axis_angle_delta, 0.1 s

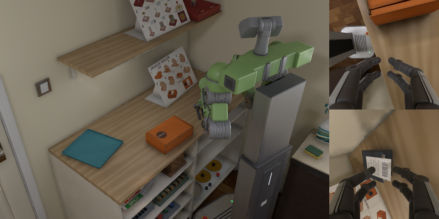R 596 -366 126, 56 -9 -82, -81 13 -57, 39, tips 19 -27 147, 18 28 147, -18 27 147, -18 -27 147. L 363 4 73, 0 0 -100, 100 -6 0, 16, tips 18 16 147, 18 -16 146, -18 -15 146, -18 15 146. Base. Camera -868 1190 1357, 66 -47 -58, -58 -81 0

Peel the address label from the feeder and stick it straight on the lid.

right position: 1.2 0.4 -2.8; rotation: 0.52 0.86 0.02 0.1; gripper: 2.8; thumb: 0.0 0.6 0.0; index: 0.0 -0.5 0.0; middle: 0.0 -0.5 0.0; ring: 0.0 0.5 0.0
left position: 0.0 0.0 0.0; gripper: 1.6; thumb: 0.0 0.0 -0.1; index: 0.0 0.0 0.0; middle: 0.0 0.0 0.0; ring: 0.0 0.0 0.0
base: 0.0 0.0 0.0
